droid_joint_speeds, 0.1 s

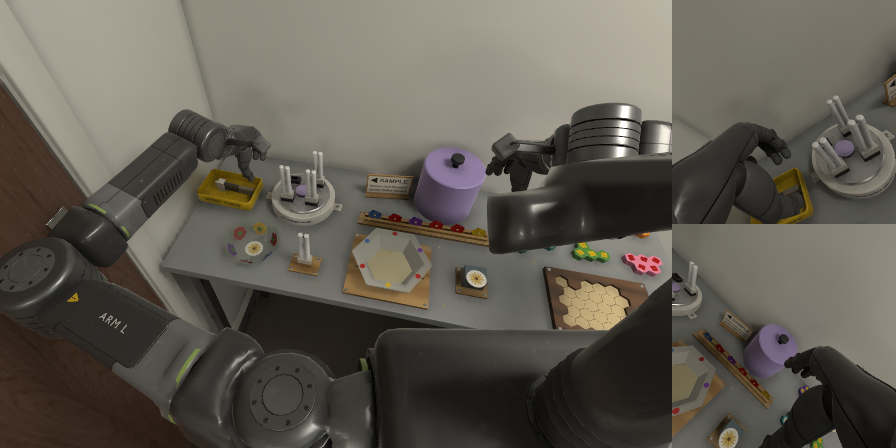R joints 104 43 -77 129 -108 98 -97, 402 -119 278, 0 0 -100, 100 0 0, 96, tips 15 -12 123, 21 106 124, 4 106 125, -13 107 122, -28 104 102. L joints 84 67 -80 93 77 -48 19, 577 355 173, 13 -9 -99, -97 19 -15, 44, tips 15 -17 125, 24 -76 125, 6 -77 125, -10 -40 66, -21 -39 60. Torso joints 279. Base. Camera -50 188 741, 63 -2 -78, 0 -100 3

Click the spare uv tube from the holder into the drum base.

[0.00, 0.00, 0.00, 0.00, 0.00, 0.00, 0.00, 0.00, 0.000, 0.000, 0.000, 0.000, 0.000, 0.000, 0.000, 0.000, 0.000, 0.000, 0.000, 0.000, 0.000, 0.000, 0.000, 0.29, 0.14, -0.37, 0.77, -0.34, -0.32, 0.73, 0.54, 0.000, 0.000, 0.000, 0.000, 0.000, 0.000, 0.000, 0.000, 0.000, 0.000, 0.000, 0.000, 0.000, 0.000, 0.000, 0.001, 0.000, 0.000, 0.00]
